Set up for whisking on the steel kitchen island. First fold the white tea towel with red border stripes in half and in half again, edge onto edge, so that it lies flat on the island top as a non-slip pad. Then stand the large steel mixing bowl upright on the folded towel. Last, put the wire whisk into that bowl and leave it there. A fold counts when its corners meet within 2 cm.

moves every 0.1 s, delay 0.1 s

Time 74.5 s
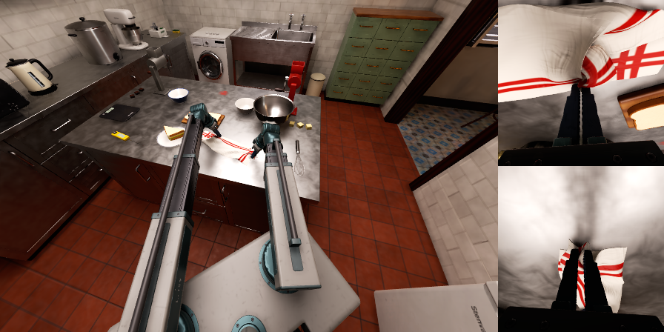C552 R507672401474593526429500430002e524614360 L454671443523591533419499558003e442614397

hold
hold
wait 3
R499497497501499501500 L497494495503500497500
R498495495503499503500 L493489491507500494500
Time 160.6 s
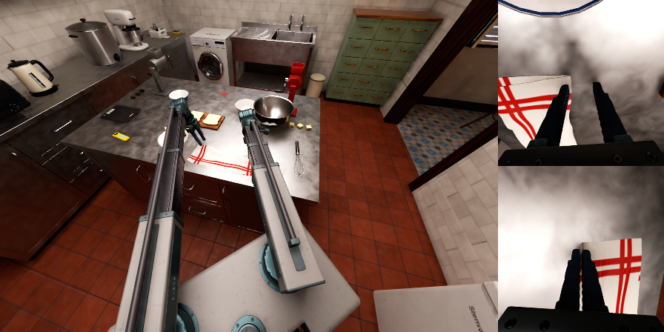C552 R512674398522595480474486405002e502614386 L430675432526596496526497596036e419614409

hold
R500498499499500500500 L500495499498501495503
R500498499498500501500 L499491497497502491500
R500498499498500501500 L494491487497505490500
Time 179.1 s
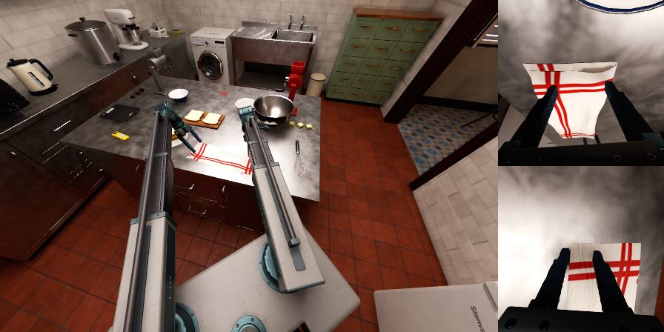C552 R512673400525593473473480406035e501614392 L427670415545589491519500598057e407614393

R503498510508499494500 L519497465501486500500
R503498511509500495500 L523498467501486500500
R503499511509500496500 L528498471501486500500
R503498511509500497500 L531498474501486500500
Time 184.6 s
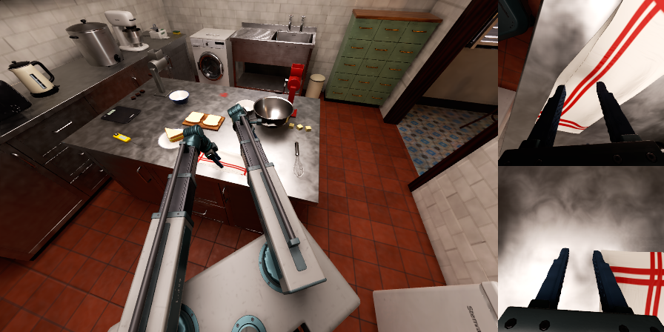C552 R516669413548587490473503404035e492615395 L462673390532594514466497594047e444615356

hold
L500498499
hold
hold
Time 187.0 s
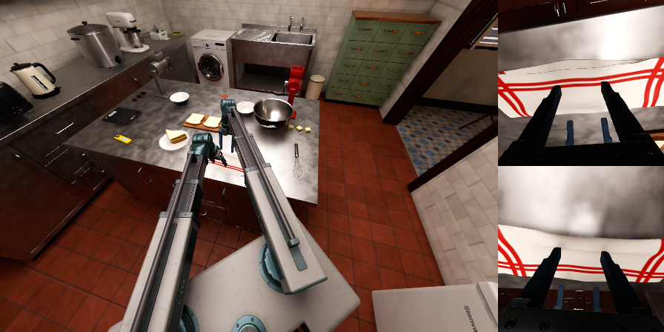C552 R468673413490594468595500469059e482614409 L461673390510594532405500531061e454614344

L500498499500500500500
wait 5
R500498499
hold
hold
R500500499 L500501498
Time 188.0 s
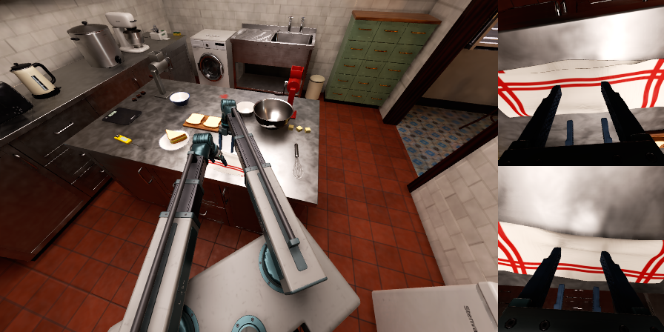C552 R468673413489594468595500469059e482614409 L461673390510594532405500531061e454614344

R500507499e500509501 L500507498e500509500
R500514499e500516500 L500514499e500516500
R500516499e499518500 L500516500e500518501
R500512499e499514500 L500512499e500514500
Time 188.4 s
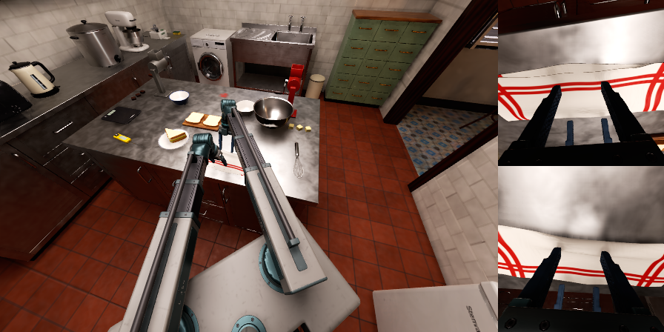C552 R468673413489594468595500469059e482615409 L461673390510594532405500531061e454615345

hold
hold
hold
hold
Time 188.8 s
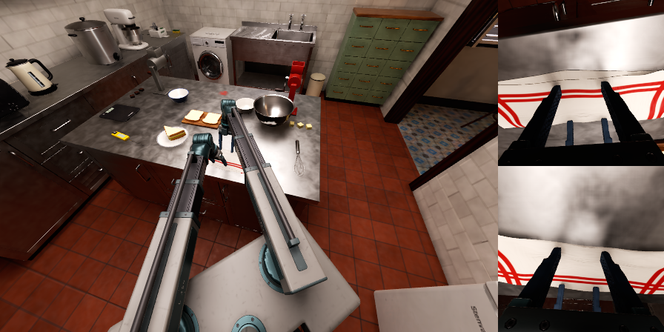C552 R468673413490594468595500469059e482614409 L461673390510594532405500531061e454614344

R501498498499500500500 L500497500502500499500
R502497497 L500496500504500499500
R502499497500500500500 L499496499503500499500
R501500498503500499500
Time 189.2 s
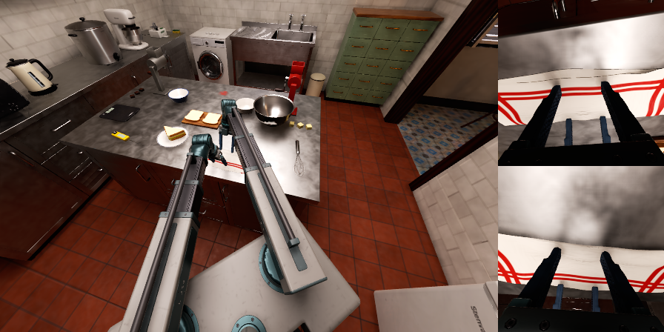C552 R469673412490594467595500469059e483614408 L461672390511593535405500531061e454614343

R500501499504500499500
R500500499503500499500
R500500499502500499500
hold
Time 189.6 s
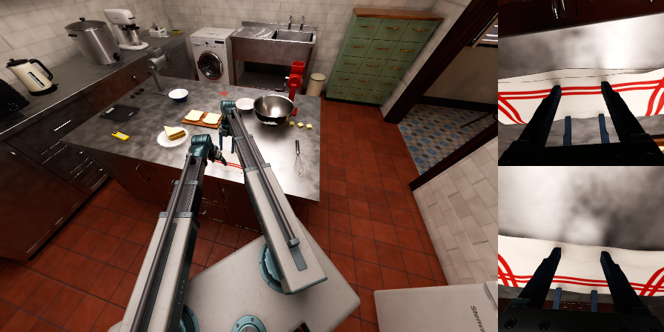C552 R469674412491595472595500469059e482614406 L461672390511593535405500531061e453614343

R500499499501500500500
hold
hold
L500499500
hold
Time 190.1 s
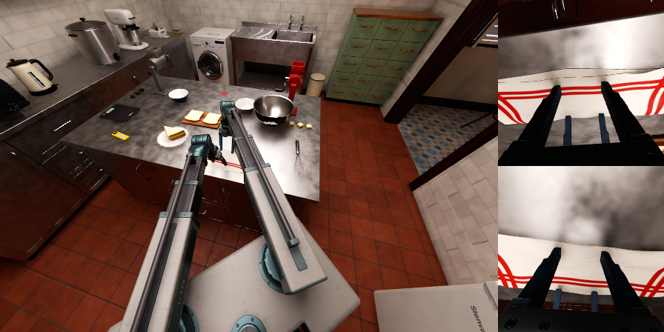C552 R469674412491596472595500469059e482614406 L461672390511593535405500531061e453614343

L500499500
hold
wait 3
R500500499501500500500
hold
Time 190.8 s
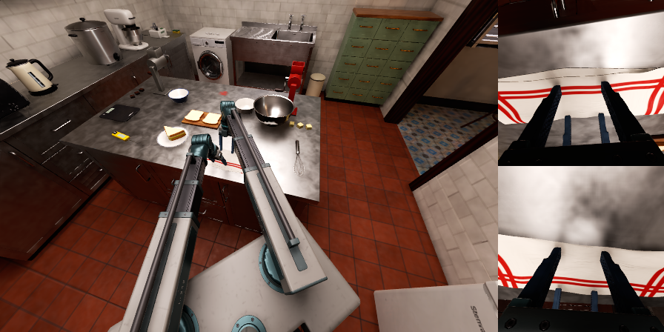C552 R469674412491596472595500469059e482614405 L460672390511593535405500531061e453614343

hold
hold
hold
R500500499501500500500
hold
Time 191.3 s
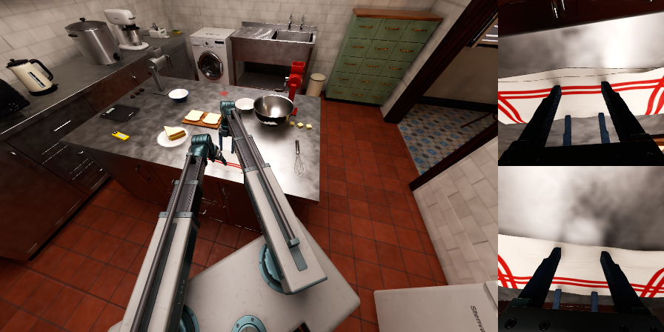C552 R469674412492596474595500469059e482614405 L460672390511593535405500531061e453614343

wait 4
R500500499500500500490
R500500499501500500490
R500500499501500500490
R499500499500500500490
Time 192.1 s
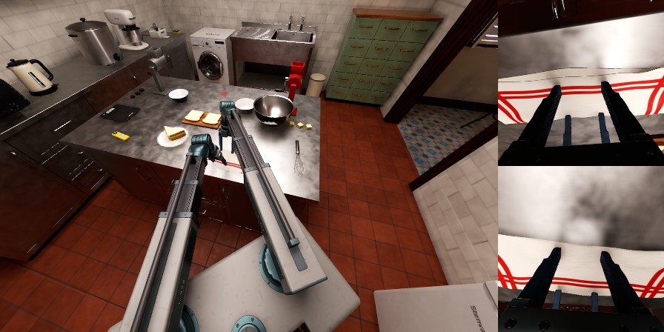C552 R469674413492596474595500469052e481614405 L460672391511593535405500531061e453614344

R499500500500500500490
R499500500500500500490
R499500500500500500490
R499500500500500500490
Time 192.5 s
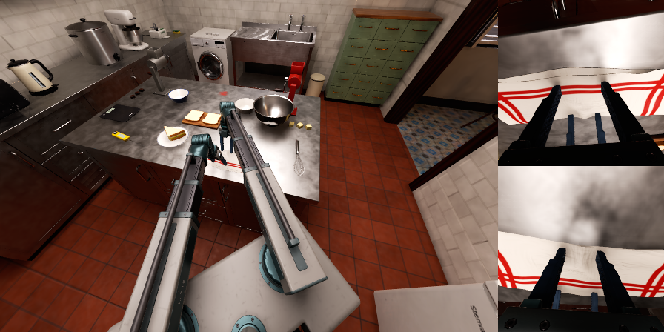C552 R469674413492596474595500469043e481614405 L460672391511593535405500531061e453614344

R499500500500500500490
R500500500500500500490
R500499500498500501490
R500497500495500501490
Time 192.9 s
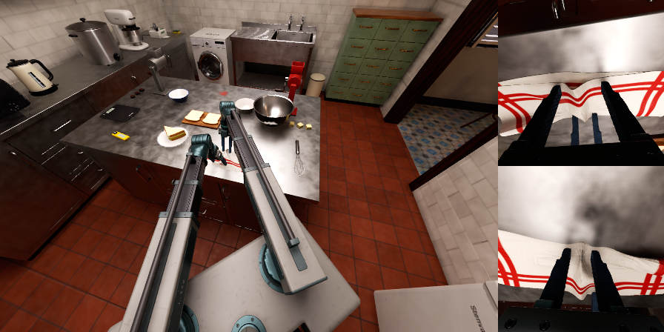C552 R469674413492596474595500469028e482614406 L460672391511593535405500531061e453614344

R500497500496500501490
R500497499499500501490
R501497498500500500491
R501498499500500500495
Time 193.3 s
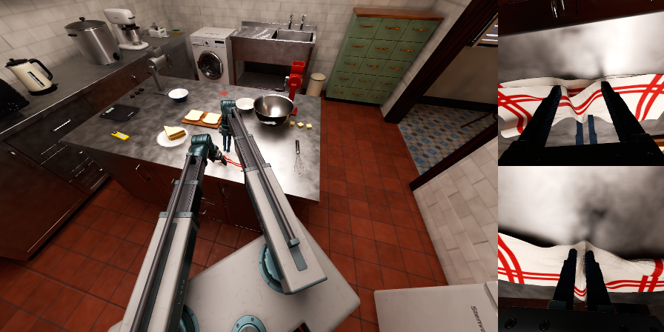C552 R469674412490595470595500469009e482614407 L460672390512593535405500531061e453614343

R500498499500500500495
hold
hold
hold
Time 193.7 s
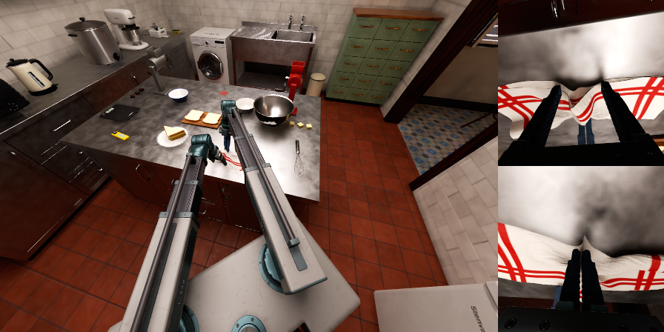C552 R469674412490595470595500469002e482614407 L461672390511593535405500531061e454614343

hold
L502498503501498500500
L504498507501497500500
L503500505498498500500
L500502502496500501500
L499502500495500502500
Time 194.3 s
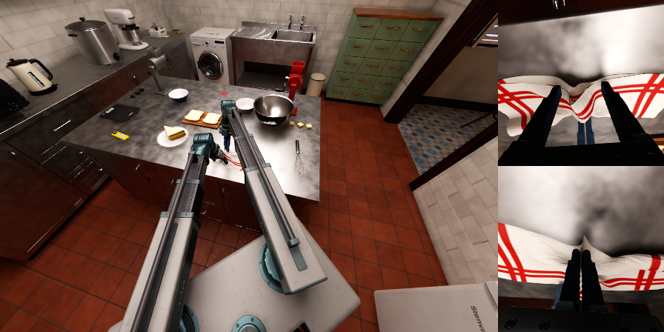C552 R469674412490595470595500469002e482614407 L462673392510593534404500528061e455614346

L500502499495500502500
L500501498496500501500
L500500498497500501500
L500501499
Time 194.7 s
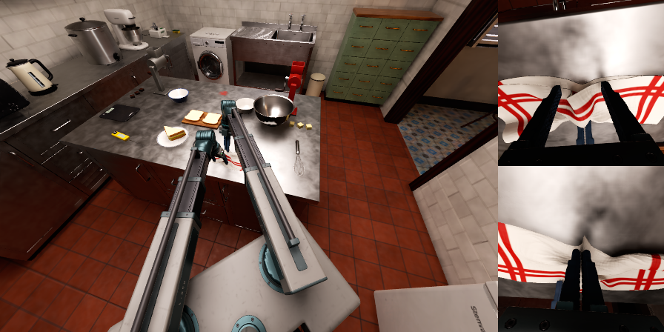C552 R469673412490595470595500469002e482614407 L461674393508596529404500528061e456614350

L500501499498500500500
hold
hold
L500500499499500499500
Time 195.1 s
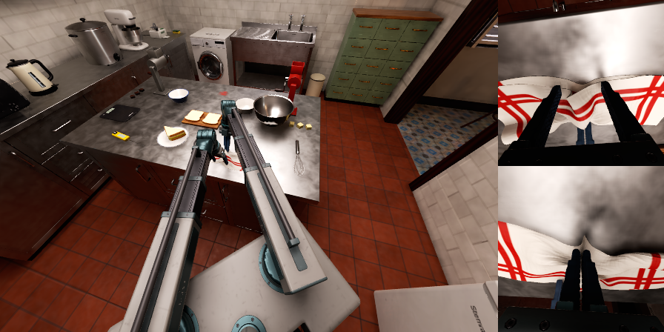C552 R469673412490595470595500469002e482614408 L461674393507596527404499528061e456614351

hold
R499500501
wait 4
L500499499501500498500
L500497499504499498500
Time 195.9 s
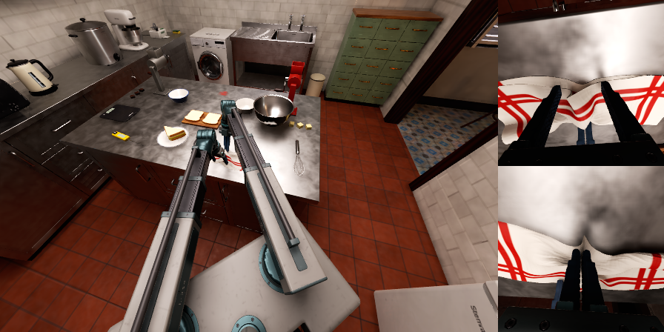C552 R469673413490595470595500469002e482614408 L461674393508596528404499528061e456614350

L500496498504497498500
L500497498502495498500
L500498498499496499500
L500500499497498501500
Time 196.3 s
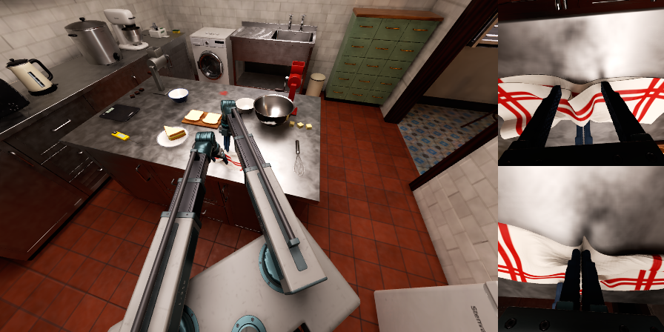C552 R469673412490595469595500469002e482614408 L461673392508595532403500523061e456614347

L500500499497499501500
L500500499498500500500
L500500498498500500500
L500500499498500501500
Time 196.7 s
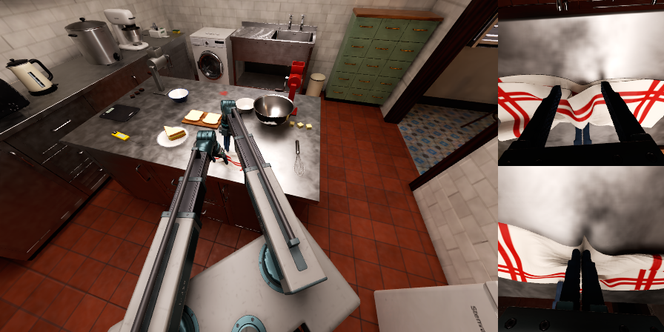C552 R469673413490595470595500469002e482614408 L461674393507596528403500522061e457614350

hold
hold
hold
hold
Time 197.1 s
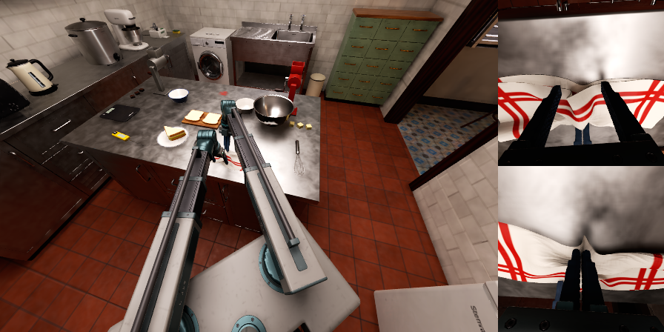C552 R469673413490595470595500469002e482614408 L461674393506596528403500522061e457614350

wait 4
L500500499499500500490
L500500499499500500490
L500500499499500500490
hold
L500500499499500500490
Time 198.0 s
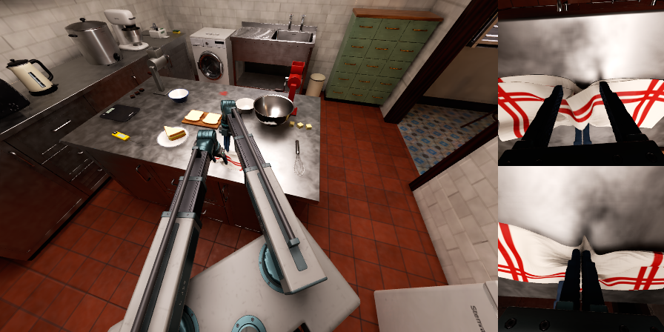C552 R469673413490595470595500469002e482614408 L461674393506596527403500522052e457614351

L500500499499500500490
L500500499499500500490
L500500499499500500490
L500500500499500500490
L500500500500500500490
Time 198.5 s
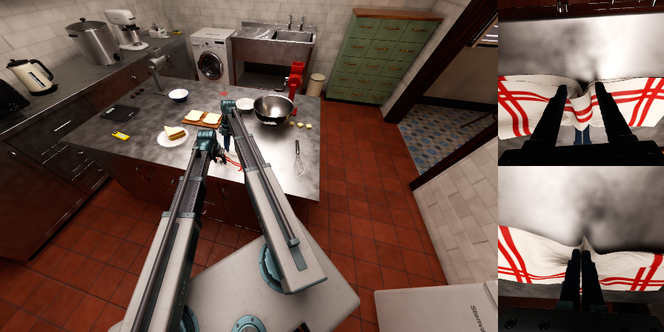C552 R469673413490595470595500469002e482614408 L461674393506596527403500522038e457614351

L500498500502500499490
R500499500499500500500 L500496500505500499490
L500496500504500499490
L501497499502501499490
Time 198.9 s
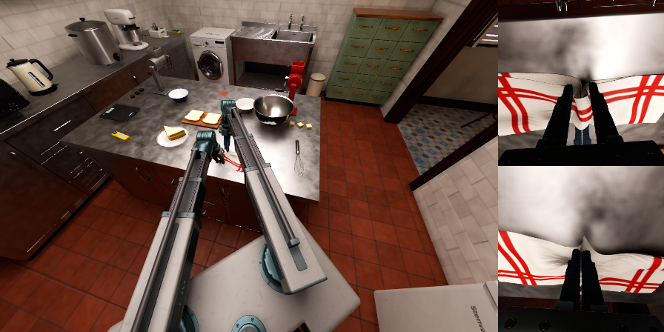C552 R469673412490595469595500469002e482614408 L461673392507595531402500522020e457614347

L500498499500501500490
L500498499500500500491
R500498499 L500498499500500500492
L500498498500500500492
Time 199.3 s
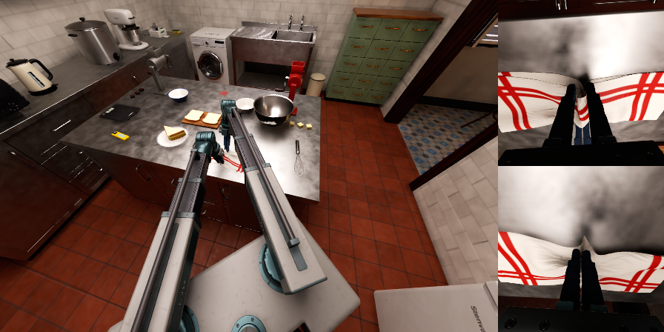C552 R469673412490594469595500469002e482614408 L462673392508595532403500523016e456614347

L500498498500500500492
L500498499500500500493
L500498499500500500515
hold
hold
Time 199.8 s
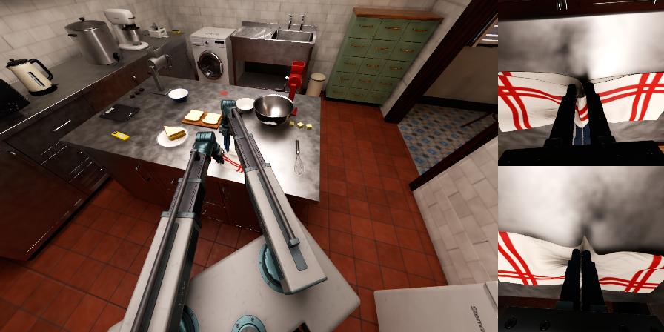C552 R469673412490594469595500469002e482614408 L462673392508595532403500523018e456614347

hold
hold
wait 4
L499498497500502500500
L498498494500503500500
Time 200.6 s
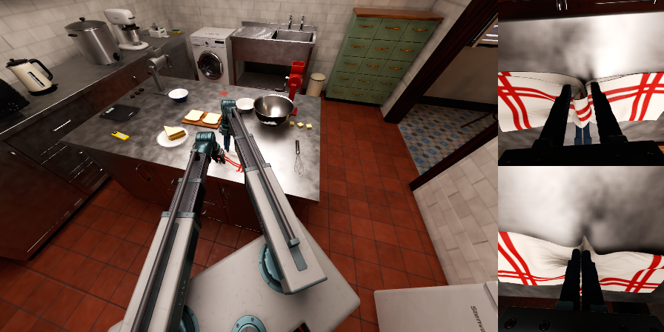C552 R469673412490594469595500469002e482614408 L461673392508595532403500524030e456614347

L498498493500503500500
L498498493500503500500
L498499495500502500500
hold
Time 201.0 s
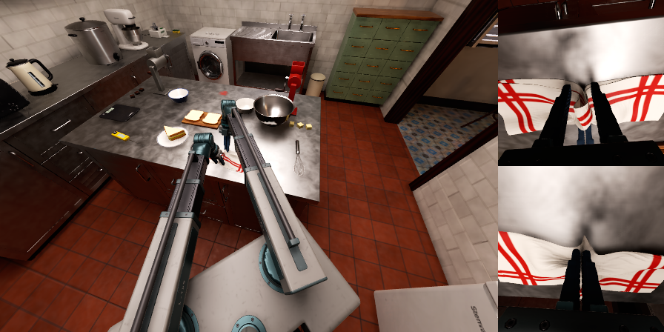C552 R469673412490594469595500469002e482614408 L461673389509595531404500528030e455614345

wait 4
R500498498
hold
hold
hold
L500499499500501500471
L500499500499501501500
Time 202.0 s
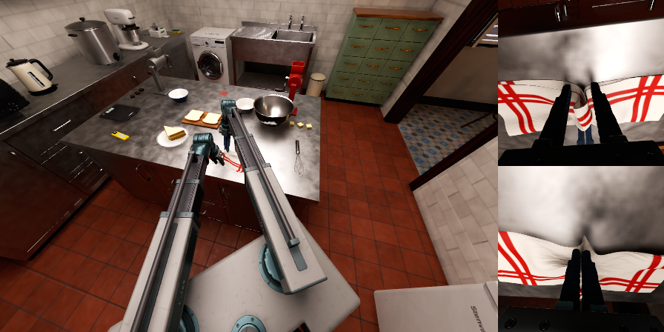C552 R469673412490594469595500469002e482614408 L461673389509595531404500528030e455614345

hold
L501499499
hold
hold
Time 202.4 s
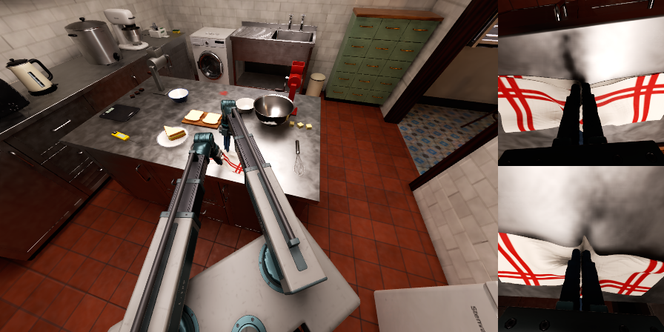C552 R469673412490594469595500469002e482614408 L461674390509595530404500529004e455614346

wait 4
R501498501
R501498503
R501498504
R501498504 L499499499500500500513
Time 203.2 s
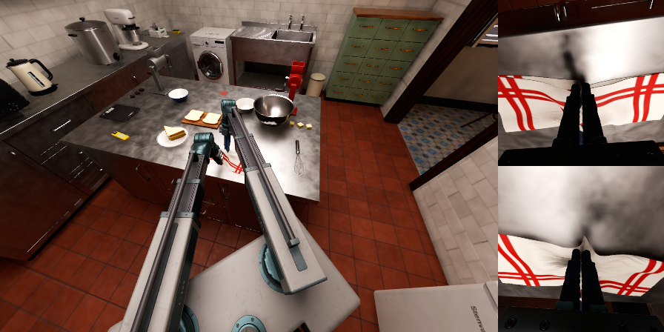C552 R469673413490594469595500469002e482614409 L461674390509595530404500529004e455614346

R501498503500500500500
hold
hold
hold
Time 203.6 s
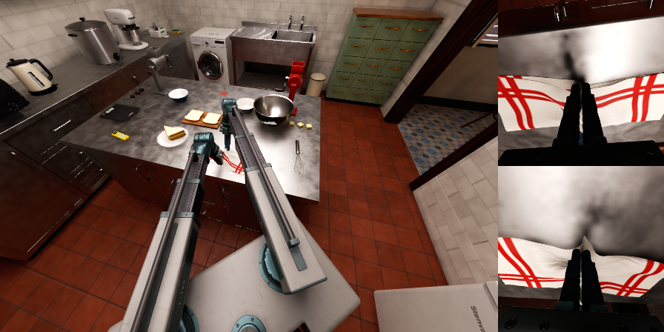C552 R469673414490594468595500469002e483614410 L461674390509595530404500529007e455614346

hold
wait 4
L500498498
L499497495502500499500
L497496491503499499500
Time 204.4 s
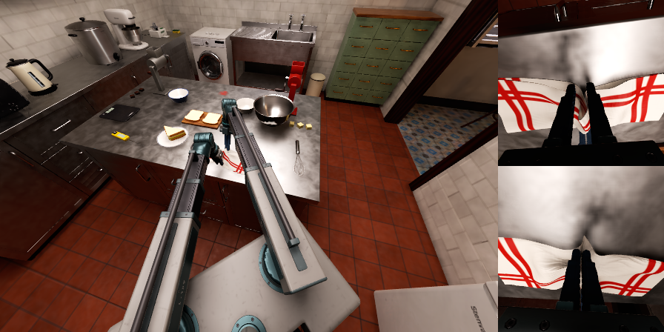C552 R469673414490594468595500469002e483614410 L461674389509595530404500529017e455614344

L494495489504499499500
L491495490504498499500
L484496496503499499500
L477497502502500499529
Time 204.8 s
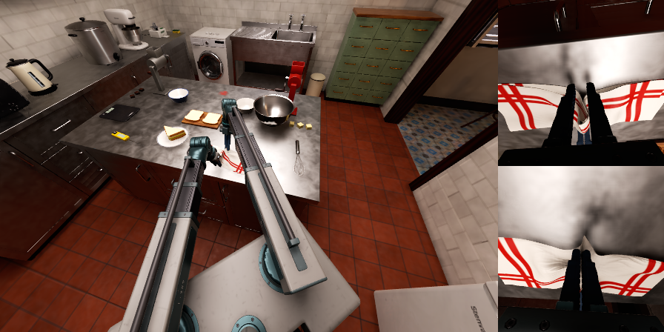C552 R469673414490594468595500469002e483614410 L457672386510593536404500527017e451614338

L474498508
L476498511
L483499513
L490499513499500501500
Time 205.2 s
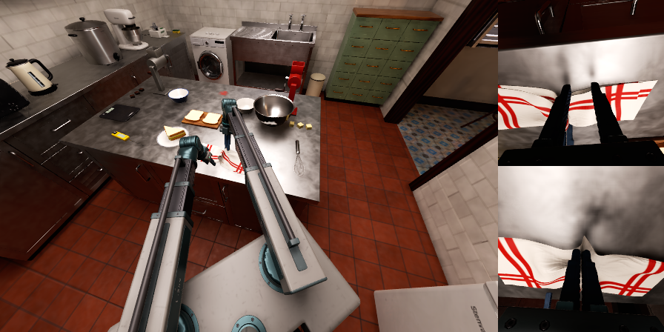C552 R469673414490594468595500469002e483614410 L447672390511592537404500527044e442614342

L497500511
L500500507498500501500
L501499503
hold
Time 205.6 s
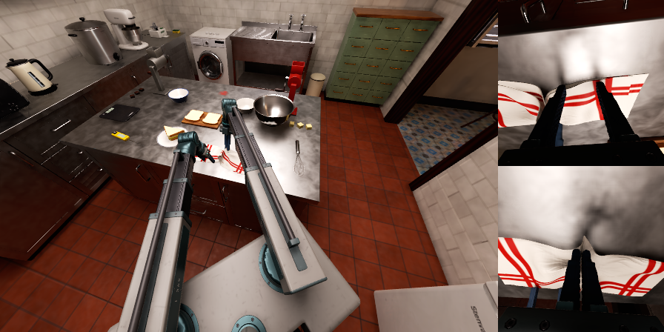C552 R469673414490594468595500469002e483614410 L446673394510593534404500527046e442614347

hold
L492496501503499499477
L482494504505500498500
L469495509504500498500
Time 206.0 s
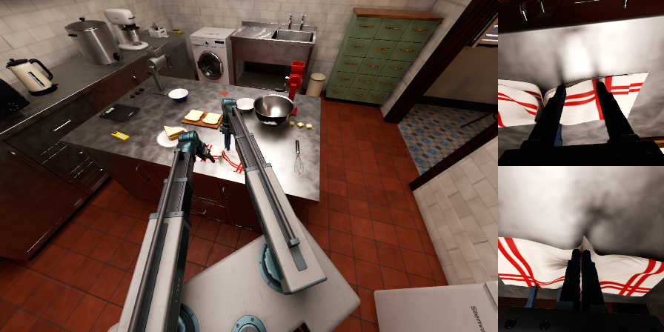C552 R469673414490594468595500469002e483614410 L443672395510592537404500526046e439614346

L462497515502500498500
L464499515499500498500
L472501512496500499500
L484502507495500500500
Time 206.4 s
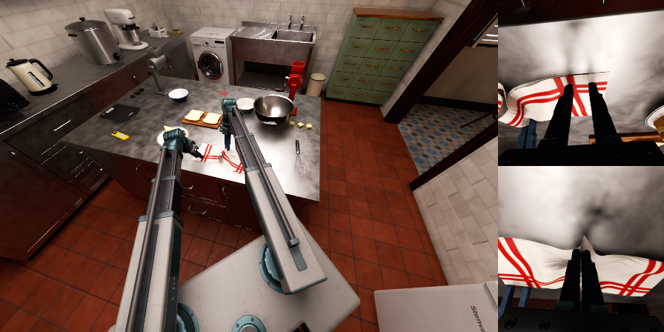C552 R469673414490594468595500469002e483614410 L429672401513592538404503527023e425614354

L493502503495500501500
L497501500
L499499499499500501500
hold
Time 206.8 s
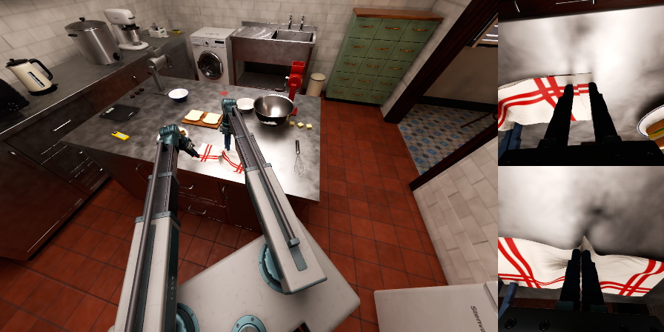C552 R469673414490594468595500469002e483614410 L425673402512594532404504527023e424614357

hold
hold
hold
L500500499498500501500
L500501499496500501500
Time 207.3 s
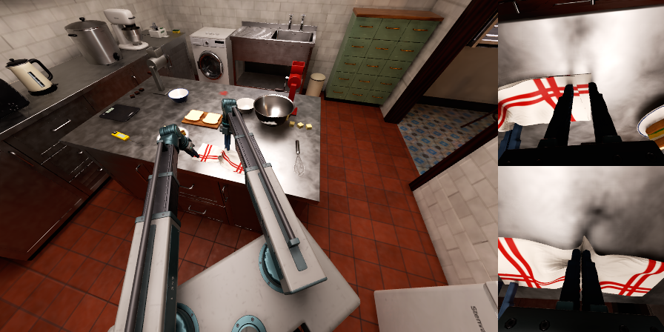C552 R469673414490594468595500469002e483614410 L425673402512594531404503527023e424614358

L501501500496500501500
L501500499497500501500
L500500499
L500500499499500500500
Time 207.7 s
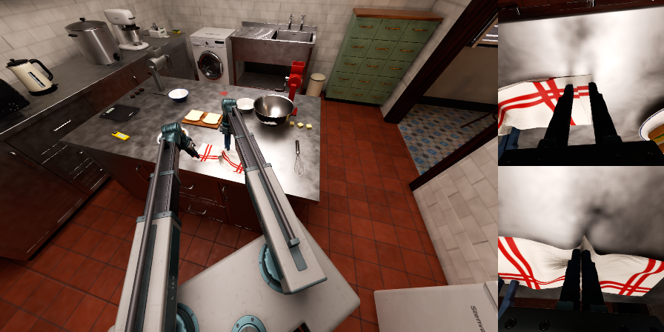C552 R469673415490594469595500469002e483614410 L425674403511596527404503526022e424614361

hold
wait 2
L499500500499500500493
L497500500499500500490
L496500500500500500490
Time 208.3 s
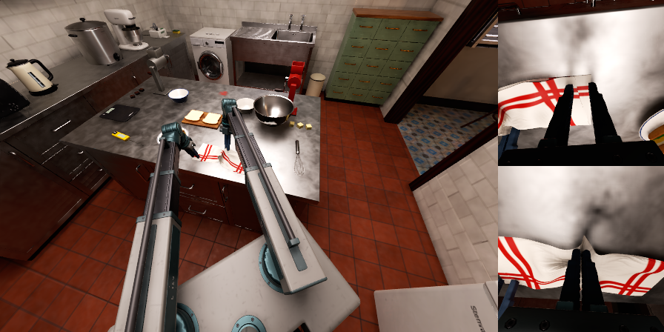C552 R469673415490594469595500469002e482614411 L425674403511596526404504526022e424614362

L495500501500500500490
L495500501500500500492
L495500501
L496500501500500501497
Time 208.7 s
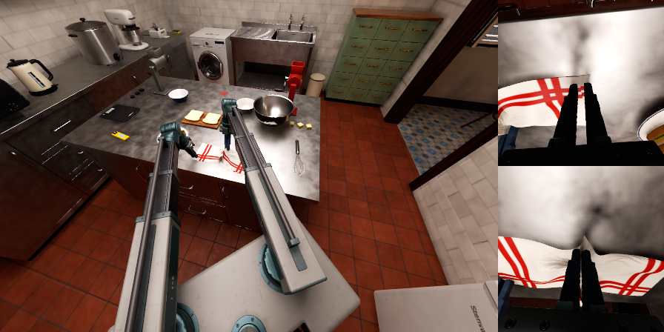C552 R469673415490594469595500469002e482614411 L424674403511596527404504526008e422614362

hold
hold
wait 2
L498500500500500501490
hold
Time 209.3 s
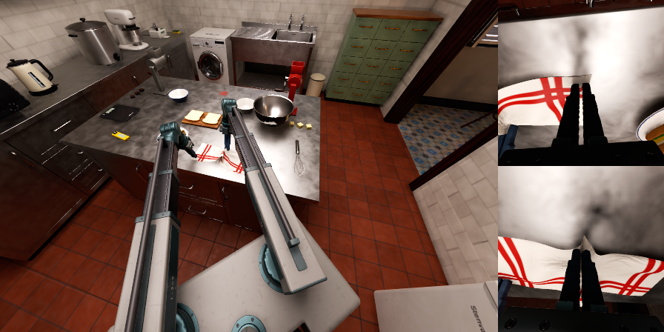C552 R469673415490594469595500469002e482614411 L424674403511596527404504526001e422614362

L499500500500500501507
hold
hold
L500500500500500500500
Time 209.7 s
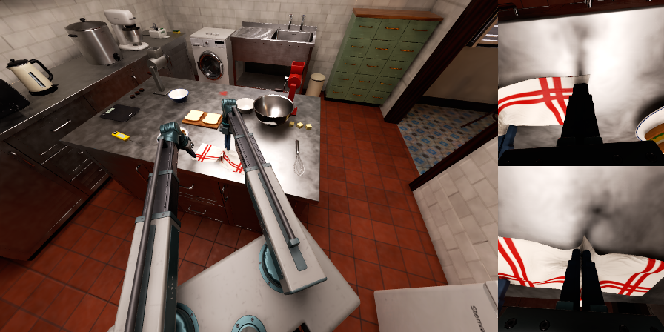C552 R469673415490594469595500469002e482614411 L423674403510596527403503526004e423614362

L501499500
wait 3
R500499500
L500500500499501500500
hold
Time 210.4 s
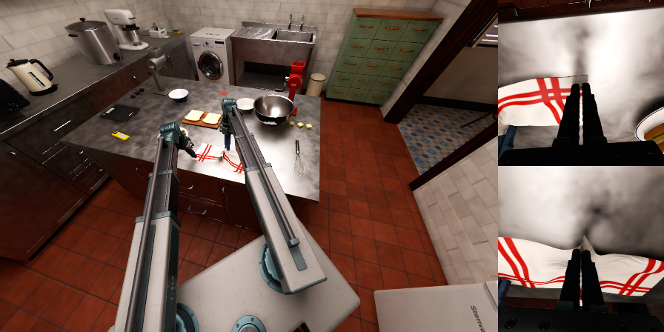C552 R469673415490594469595500469002e483614411 L423674403511596527404503526004e422614362

hold
L501498500503500500500
R500499500 L501496499505500499515
L501495499505500499500
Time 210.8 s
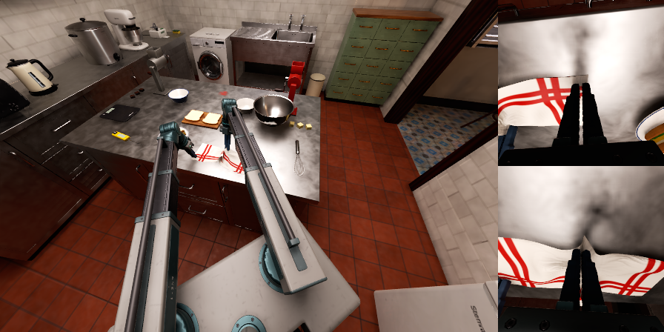C552 R469673415490594468595500469002e483614410 L424674403511595529404503527004e422614360

L501495499504500500500
R500497499500500500500
L501498498501500501500
hold
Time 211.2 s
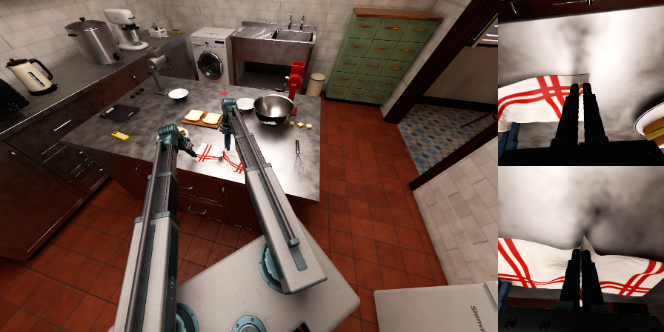C552 R469673414490594468595500469002e483614410 L424673403511594533404502527019e423614358

L500499498500500501500
L500500499498500501500
L500501499497500501500
L500501499497500501500
